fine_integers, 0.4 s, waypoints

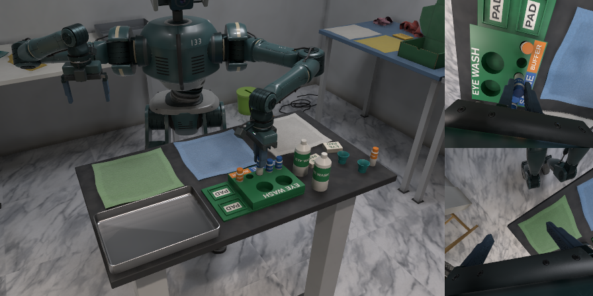R 289 -301 1025, 0 1 -100, 0 100 1, 110. L 502 239 885, -1 1 -100, -94 -35 0, 21. Base. Camera 1494 45 1575, -84 6 -54, 8 100 -1
28935,-30127,102527,3,-31370,-132,11000,50197,23916,88488,-25802,17888,151,2076,0,0,0

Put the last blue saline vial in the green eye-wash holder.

28940,-30128,102524,4,-31369,-133,11000,50202,23945,87577,-25800,17880,141,1570,-22,-17,4
